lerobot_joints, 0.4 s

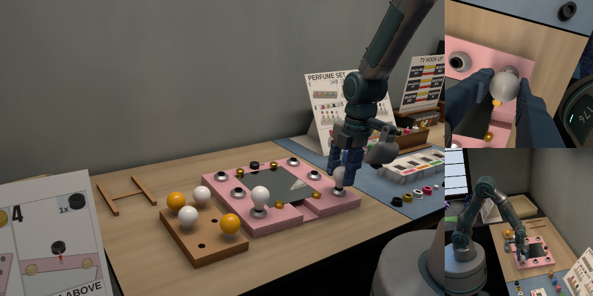R joints 12 22 131 -1 27 -103, 418 -86 80, 0 -1 -100, -100 -3 0, 42. Torso joints 114. Base. Camera -196 572 514, 83 -40 -39, -42 -91 4
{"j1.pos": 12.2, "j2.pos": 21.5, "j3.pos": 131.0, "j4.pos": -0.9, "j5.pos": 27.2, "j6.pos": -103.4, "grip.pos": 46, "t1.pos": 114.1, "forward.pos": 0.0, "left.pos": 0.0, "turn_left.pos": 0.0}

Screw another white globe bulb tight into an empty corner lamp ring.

{"j1.pos": 9.7, "j2.pos": 22.1, "j3.pos": 129.9, "j4.pos": 0.5, "j5.pos": 27.8, "j6.pos": -44.9, "grip.pos": 35, "t1.pos": 114.1, "forward.pos": -0.2, "left.pos": -0.1, "turn_left.pos": 0.0}
